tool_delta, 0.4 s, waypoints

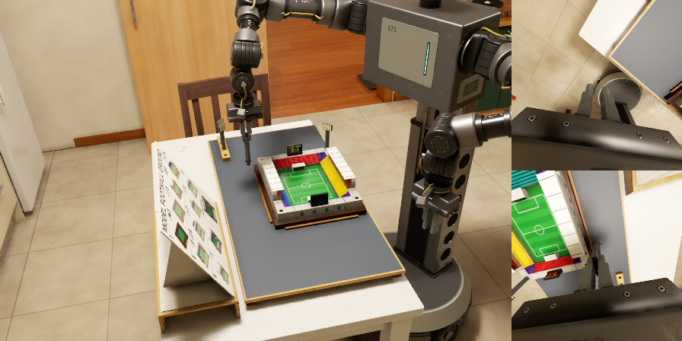R -81 850 1467, 0 100 1, -99 0 -17, 7. L 409 904 1040, 0 100 0, -58 0 81, 15. Base. Camera 1090, -3 56 83, 100 6 0

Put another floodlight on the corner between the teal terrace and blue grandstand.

R640460480499501442493 L500500500500500500500 B500500500
